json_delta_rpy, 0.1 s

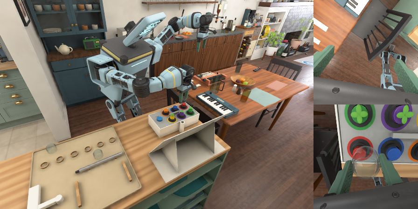R 518 23 152, -1 0 -100, -17 -98 0, 47. L 425 440 389, 0 0 -100, 0 -100 0, 110. Base. Camera 899 -831 756, -47 66 -58, 81 59 1

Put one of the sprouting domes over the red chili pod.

{"right": {"position": {"x": -0.1, "y": 0.6, "z": -0.7}, "rotation": {"roll": -0.3, "pitch": -0.2, "yaw": 0.3}, "grip": 0.34}}
